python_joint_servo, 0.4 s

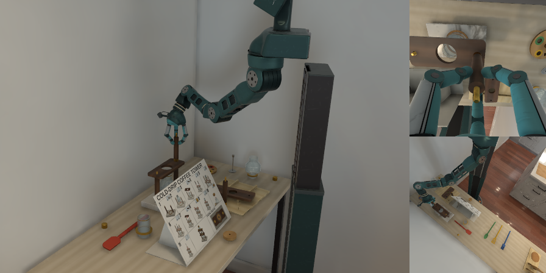R joints 50 46 55 41 -100 96, 478 -361 281, 0 0 -100, -74 -68 0, 18, tips 0 -18 151, 14 8 150, -16 9 150. Torso joints 811. Base. Camera 82 1689 1094, 12 -93 -35, -99 -14 3
arm.servo_j([0.868, 0.809, 0.960, 0.710, -1.750, 1.669])
arm.gripper.move(0.018)
arm.move_thumb(0.000, -0.018, 0.151)
arm.move_index(0.014, 0.008, 0.150)
arm.move_middle(-0.016, 0.009, 0.150)
torso.move(0.811)
base.move(0.000, 0.000, 0.000)

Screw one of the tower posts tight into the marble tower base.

arm.servo_j([0.820, 0.612, 1.348, 0.431, -1.411, 2.491])
arm.gripper.move(0.002)
arm.move_thumb(0.000, 0.003, 0.139)
arm.move_index(-0.011, -0.006, 0.132)
arm.move_middle(0.012, -0.007, 0.131)
